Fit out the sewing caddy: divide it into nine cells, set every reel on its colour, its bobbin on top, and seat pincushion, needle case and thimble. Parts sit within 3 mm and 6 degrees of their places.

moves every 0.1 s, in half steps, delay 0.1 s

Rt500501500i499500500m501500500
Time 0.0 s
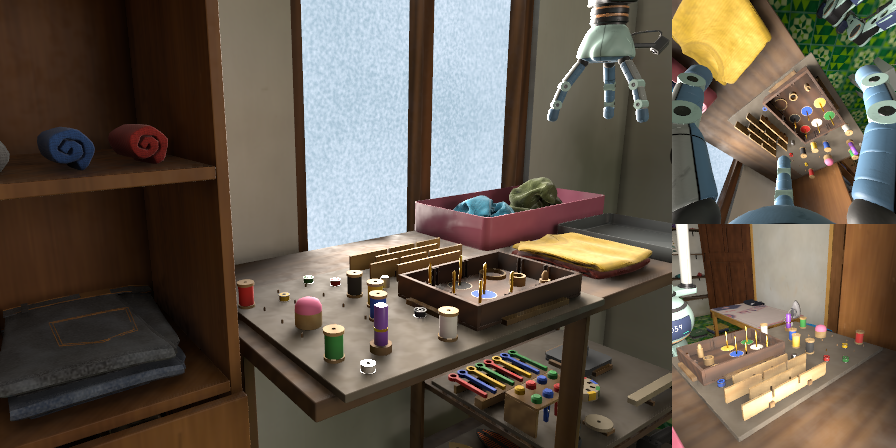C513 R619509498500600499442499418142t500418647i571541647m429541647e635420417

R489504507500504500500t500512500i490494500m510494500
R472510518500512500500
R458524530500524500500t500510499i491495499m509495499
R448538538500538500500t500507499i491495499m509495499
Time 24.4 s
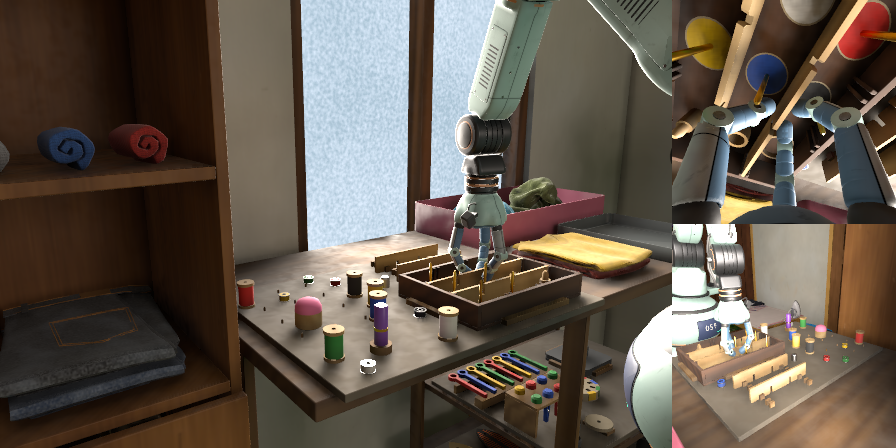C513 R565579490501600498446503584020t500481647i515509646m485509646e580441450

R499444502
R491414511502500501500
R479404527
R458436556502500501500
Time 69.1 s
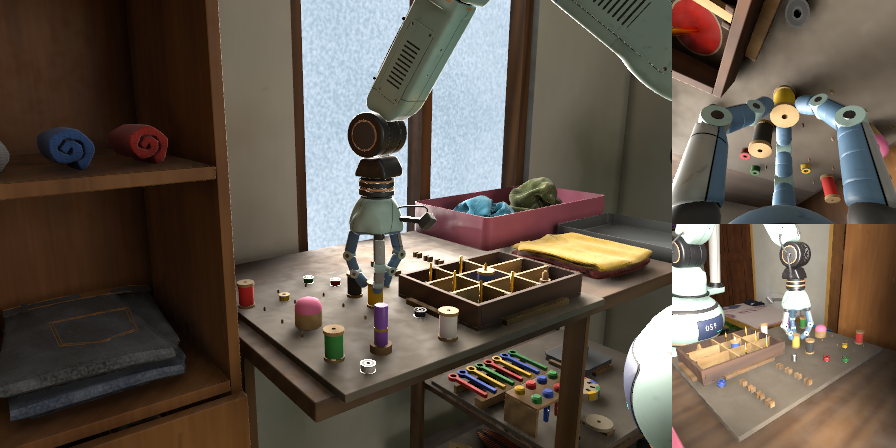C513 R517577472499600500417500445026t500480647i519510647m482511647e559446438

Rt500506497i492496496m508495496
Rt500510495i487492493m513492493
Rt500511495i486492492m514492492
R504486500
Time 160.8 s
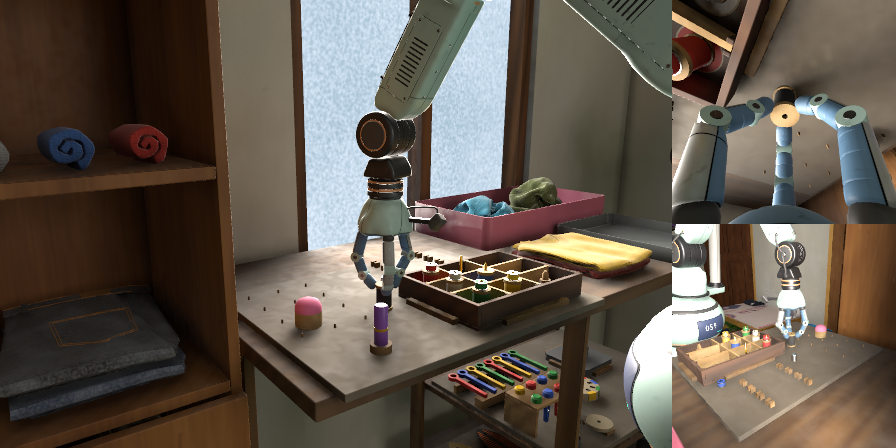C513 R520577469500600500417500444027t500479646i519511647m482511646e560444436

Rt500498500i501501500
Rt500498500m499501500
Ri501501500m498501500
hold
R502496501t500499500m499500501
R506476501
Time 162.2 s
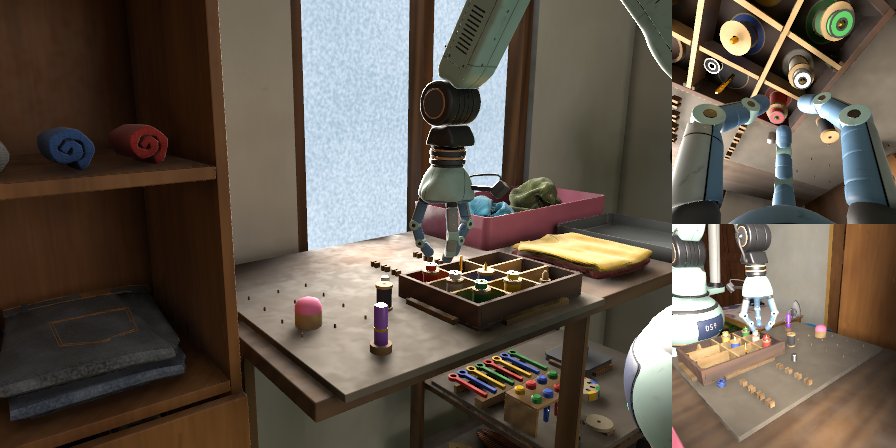C513 R549565478499600500417499444034t500475646i522512646m479512647e579432435

R601512530
R575520523
R546526517
R522520507
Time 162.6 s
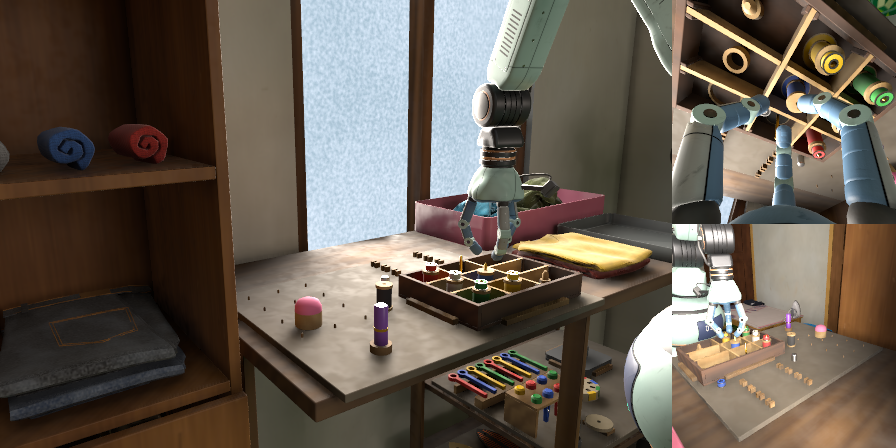C513 R571568484499600500417499445034t500475646i522512646m479512647e586432440

hold
R500500500
hold
Rt500505500i496498500m505497500
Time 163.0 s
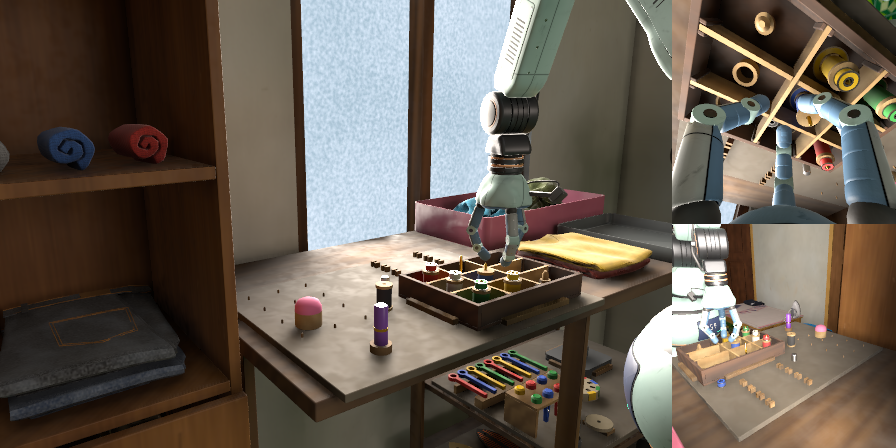C513 R573570485500600500417500445034t500475646i522512646m479512647e587433442

R498504499
R498508499503500499500t500505500i496498500m505497500
R498514499504502500500t500505500i496498500m504498499
R498518499506502501500t500503499i496498499m504498498
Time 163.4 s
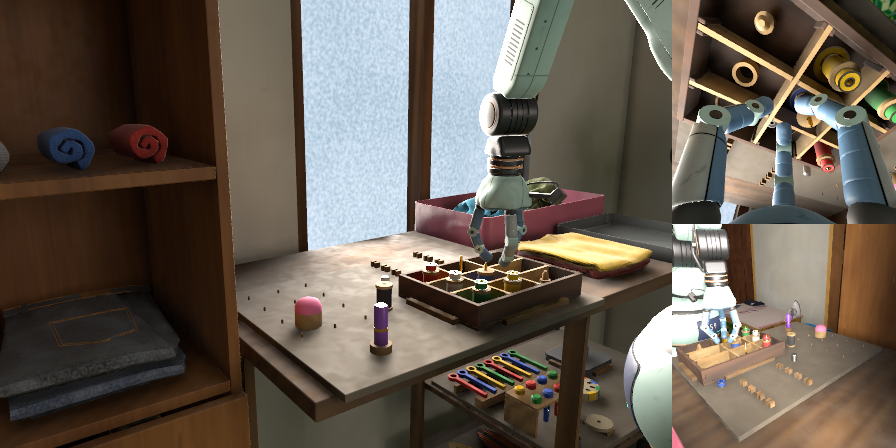C513 R573571485500600501417500445025t500480646i518510646m483510647e586433442

R500524500t500509496i488493494m513493493
R501526498t500503499i497498499m504498499
R500522500t500507497i492496496m508495496
R500514500t500495502i505503503m494503503
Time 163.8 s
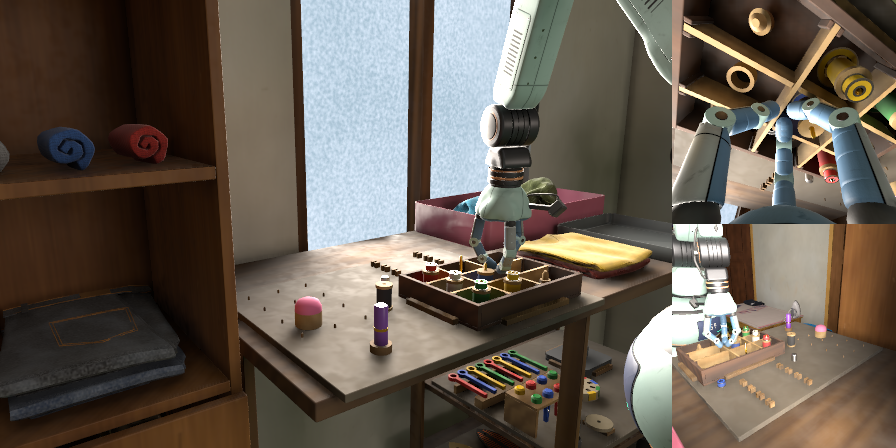C513 R573576485500600503416501445007t500487644i510506643m492505643e585436445

R500508500t500496502m493504503
Rt500495503i507503504m491504504
R500502500t500499501i503501502m496502502
Ri503502502
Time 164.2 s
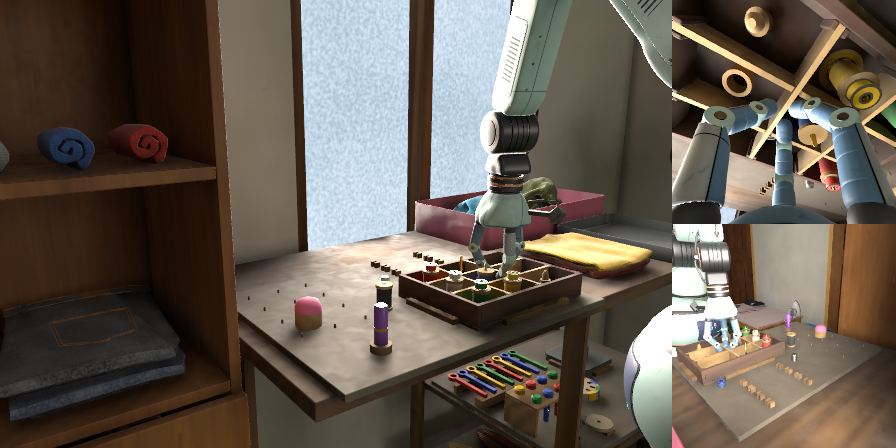C513 R573578485500600503416501445016t500483646i513507645m486508646e584437446

hold
Ri504502502
Rt500505500i498499501m503498501
Ri497498501
Rt500505500i496498500m504497500
Rt500505500i496497500m505497500
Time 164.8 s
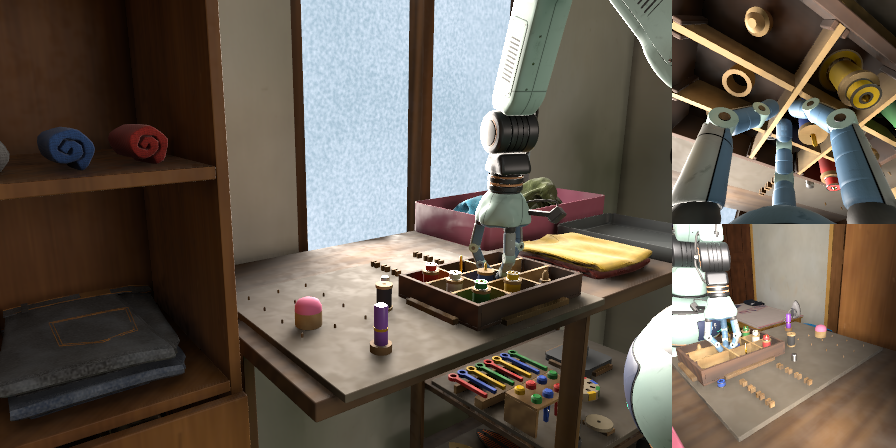C513 R573578485500600503416501445012t500486647i511507647m487507647e584437447

Rt500500499i495497500m505497500
Rt500499499i500499499m505497499
Rt500502499i499498499m504497499
Rt500513495i488492492m512492492
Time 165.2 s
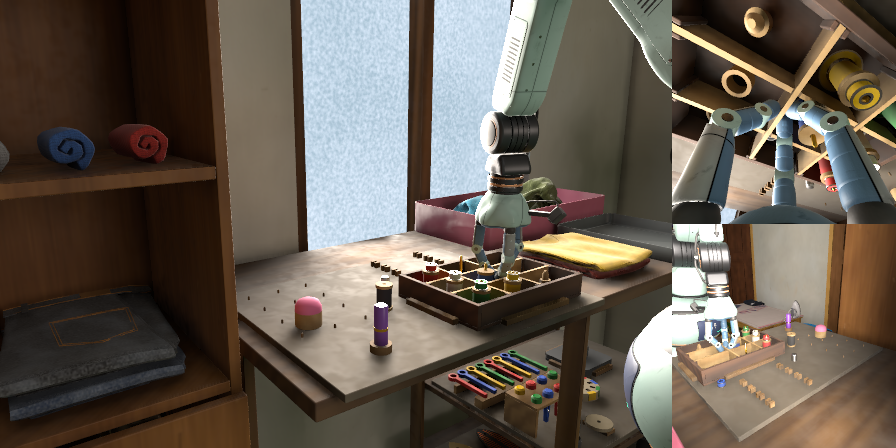C513 R573578485500600503416501445006t500486647i508505647m492505648e584437447

Rt500522488i477486482m522486482
Rt500528482i470482473m529482473
Rm527482474
Rt500526484m528482474
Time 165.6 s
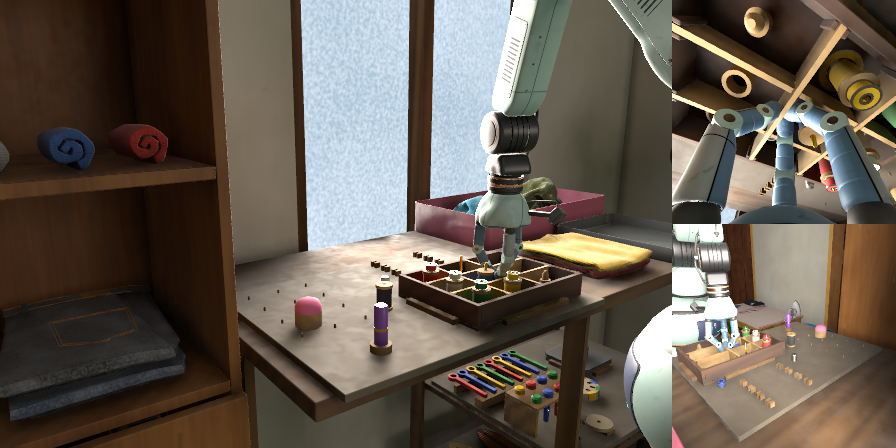C513 R573578485500600503416501445000t500489646i505504645m495504646e584437447

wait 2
R500498500
R500496500t500525483
R500492500
R500490500
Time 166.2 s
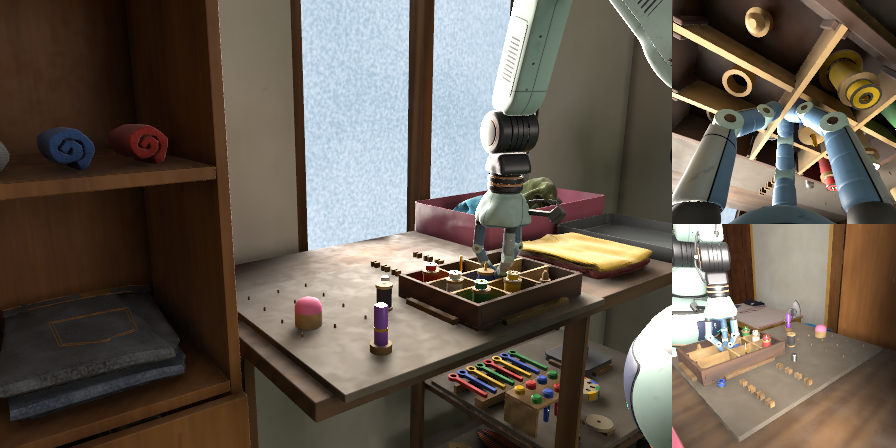C513 R573578485500600503416501445000t500490646i505505645m495505646e584437446

R500490500
R500488500
R500488500
R500488500
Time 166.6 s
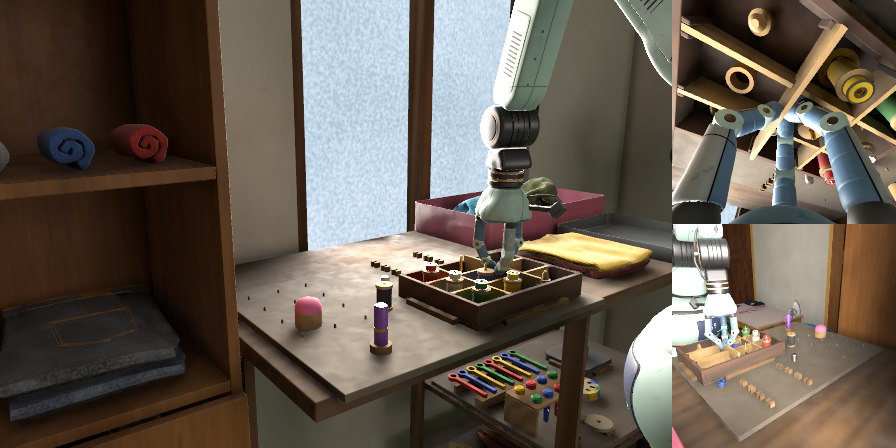C513 R573575485500600503416501445000t500490646i505505645m495505646e585435445

R500488500
R500488500
R500490500
R500490500
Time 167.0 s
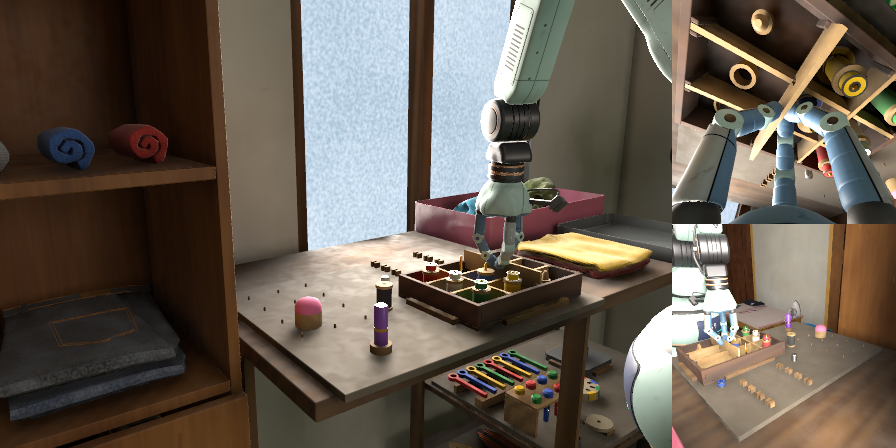C513 R573573485500600503416501445000t500490646i505505645m495505646e586434443

R500490500
R500488500
R500488500
R500488500
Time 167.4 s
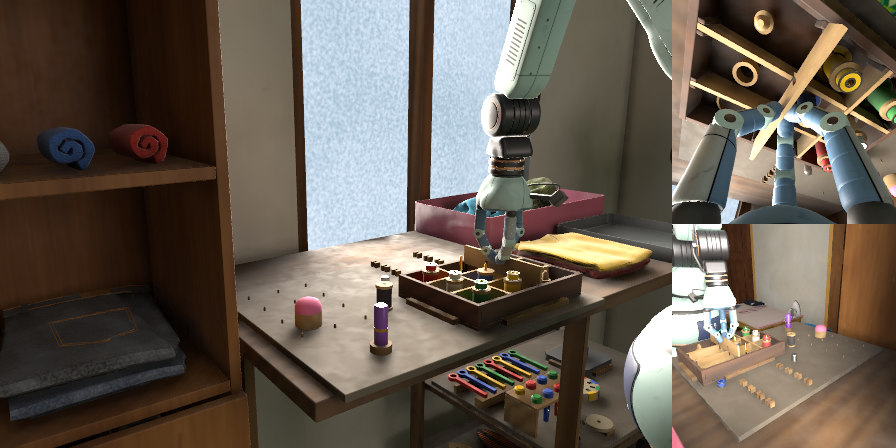C513 R573570485500600503416501445000t500490646i505505645m495505646e587433441

R500490500
R500492500
R500494500
hold
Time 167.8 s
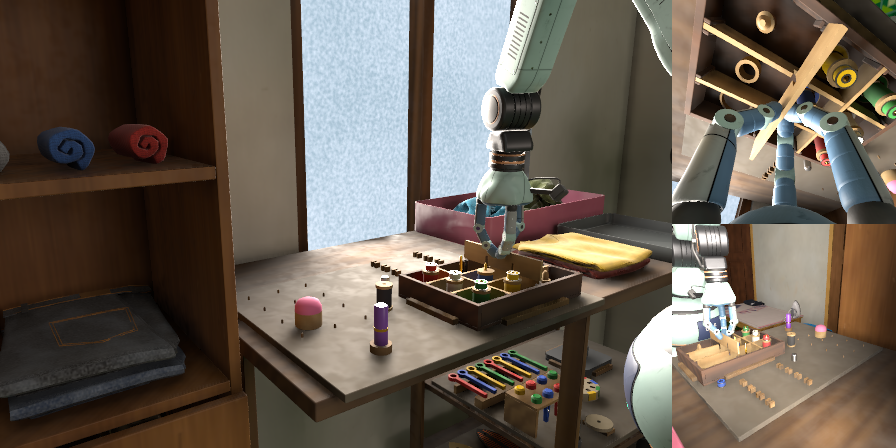C513 R573568485500600503416501445000t500490646i505505645m495505646e587431439

hold
R496476502500506500500
R490452508500516500500
R473452528500538500500
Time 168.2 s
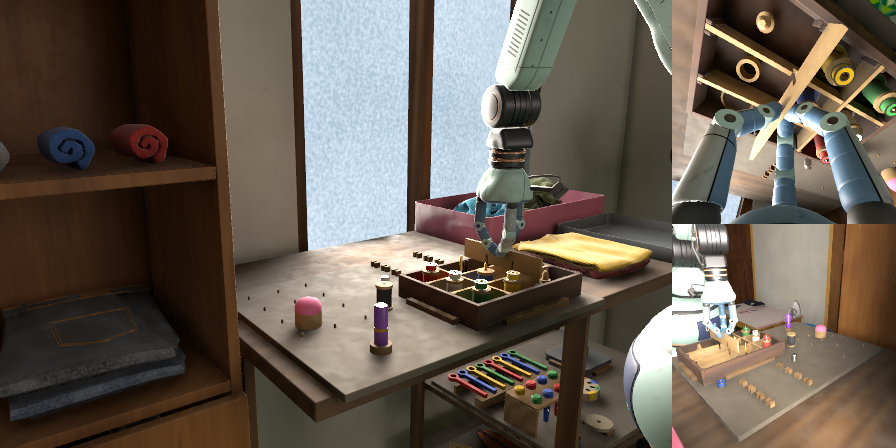C513 R573566485500600503415501447000t500490646i505505645m495505646e588430438

R456468548500562500500
R450488558497574501500
R452504555499576502500
R455514550500576500500
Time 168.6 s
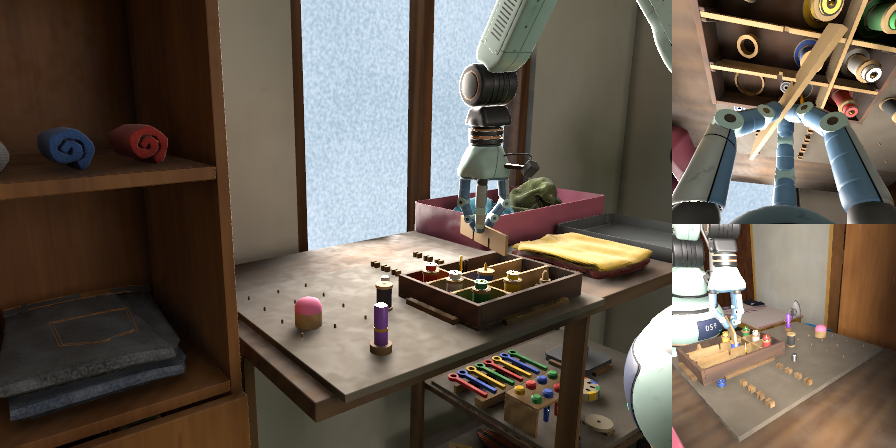C513 R565558494501600503401502485000t500490646i505505645m495505646e586431438

R457516546500574500500
R457520546502576501500
R457526546502576501500
R459538547502574501500
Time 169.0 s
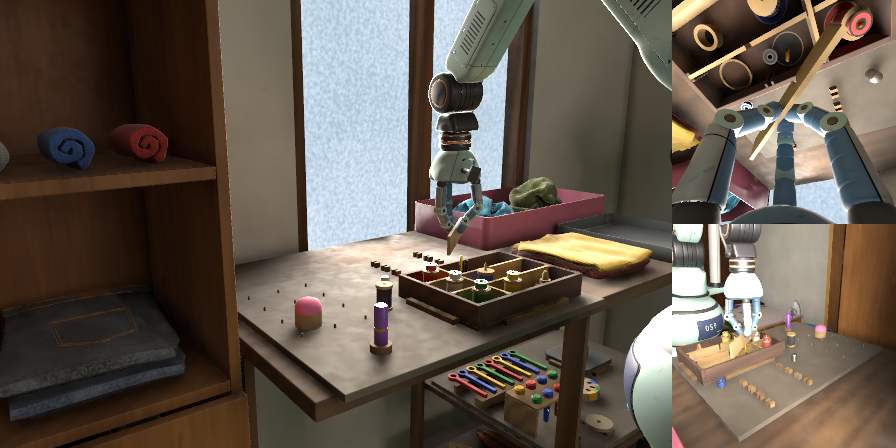C513 R555562505503600501409503542000t500490646i505505645m495505646e580439447

R461550544502570501500
R472554530502552501500
R486550515502530501500
R497528505502514501500
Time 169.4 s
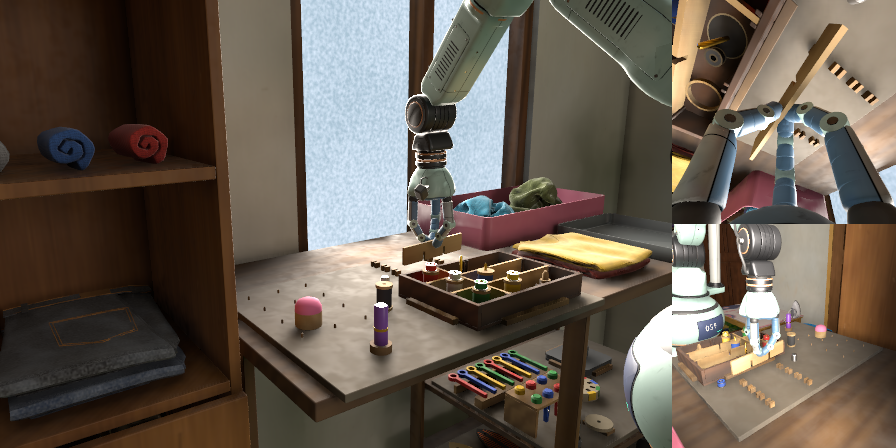C513 R547572514505600500440503580000t500490646i505505645m495505646e574451457

R499508502
hold
hold
R500500500
R500504500502500501500
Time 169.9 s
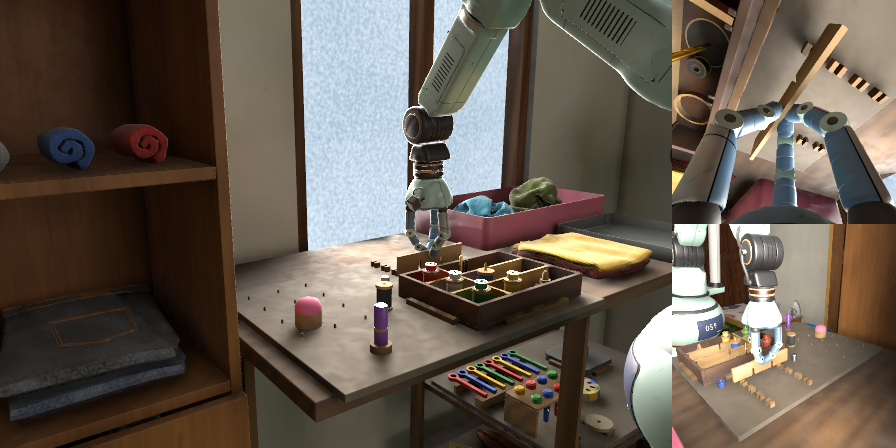C513 R547576515504600501445502584000t500490646i505505645m495505646e573453458

R500506500
R500504500
R500504500
hold
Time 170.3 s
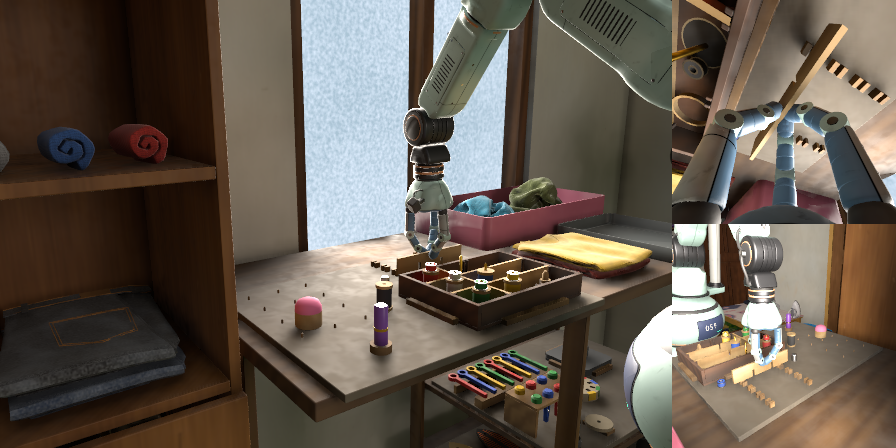C513 R547577515504600501445501584000t500490646i505505645m495505646e573453458

R499502502
R499502502
R500504500
R500506500
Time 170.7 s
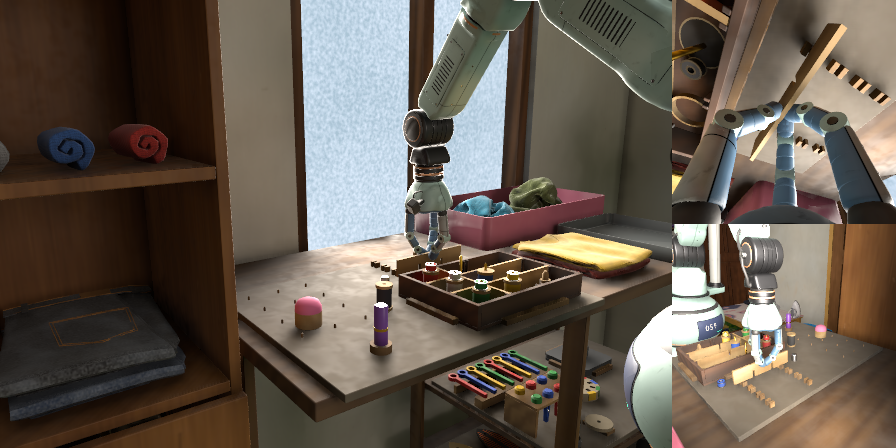C513 R546577515504600501445501584000t500490646i505505645m495505646e572454459

R500508500
R500508500
R502508501
R500500500
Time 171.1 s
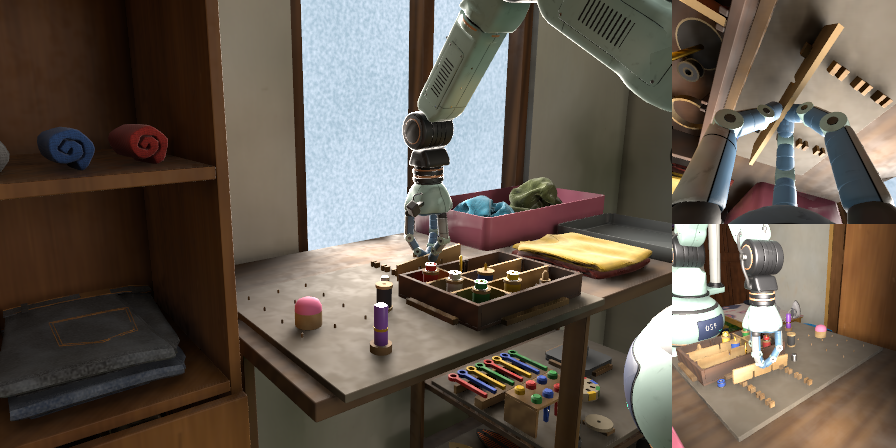C513 R546578515504600501445501584000t500490646i505505645m495505646e572454459

hold
hold
hold
hold
hold
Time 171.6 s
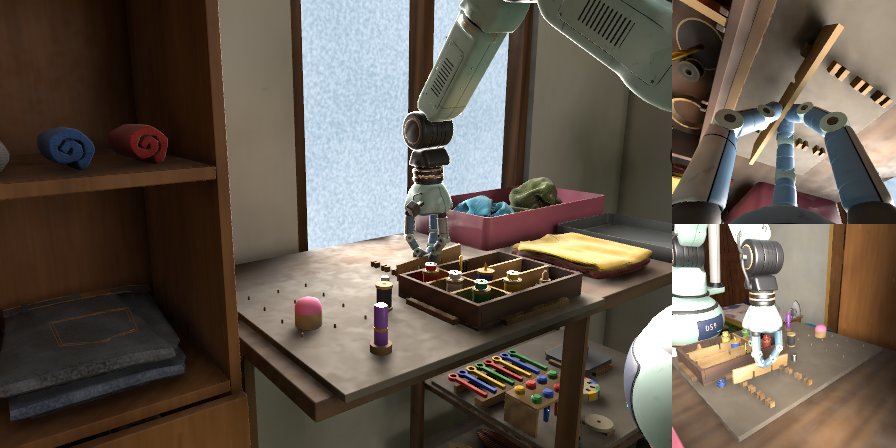C513 R546578515504600501445501584000t500490646i505505645m495505646e572454459

hold
R500500500500502500500
hold
R500502500
hold
R500504500
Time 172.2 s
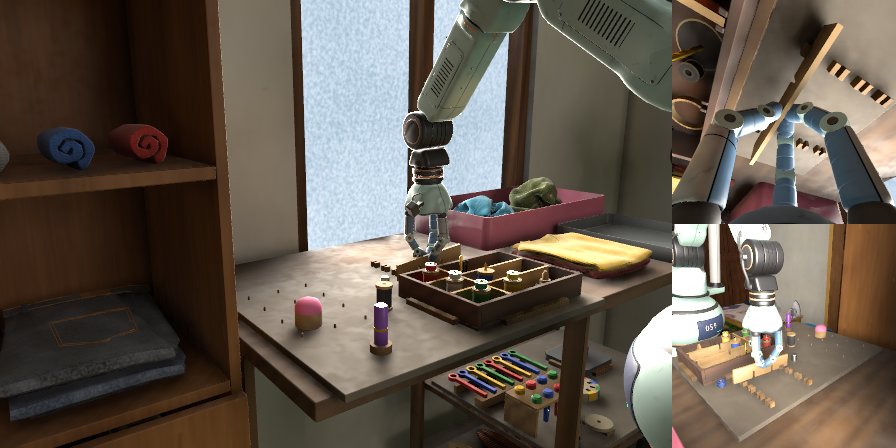C513 R546578515504600502446501584000t500490646i505505645m495505646e572454459

R500506500
R500508500
R500500500
hold
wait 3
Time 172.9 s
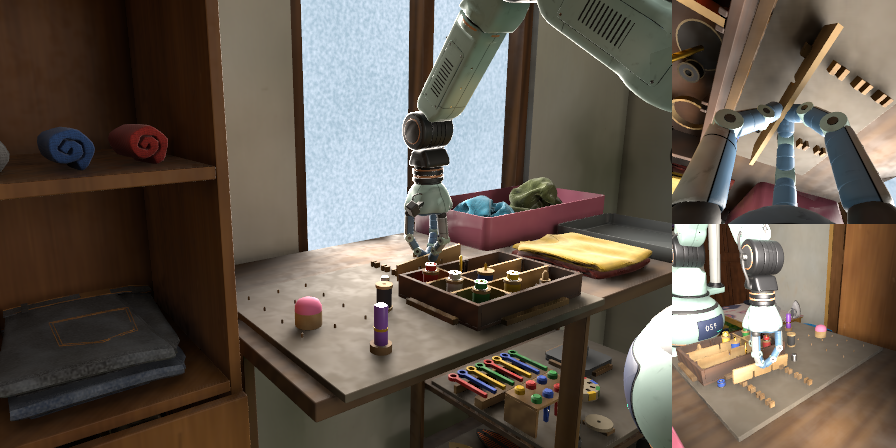C513 R546578515504600501446501584000t500490646i505505645m495505646e572454459

hold
R500498500
hold
hold
hold
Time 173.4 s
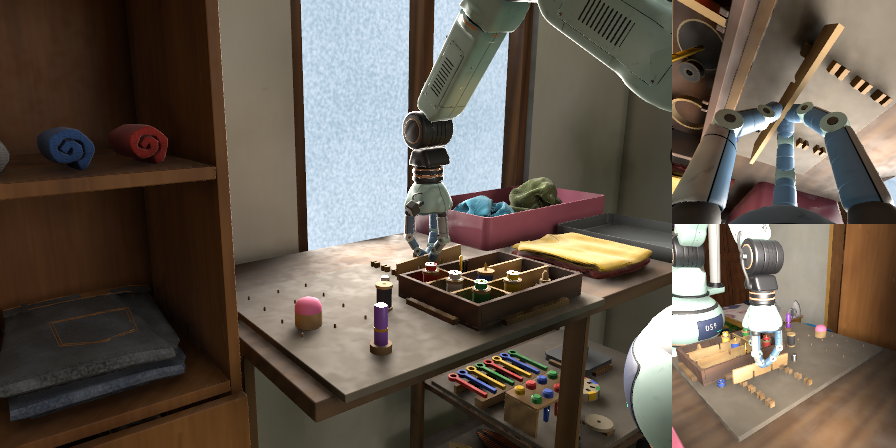C513 R546578515504600501446501584000t500490646i505505645m495505646e572454459

R500504500
R500506500
R500506500
R500508500
R500500500
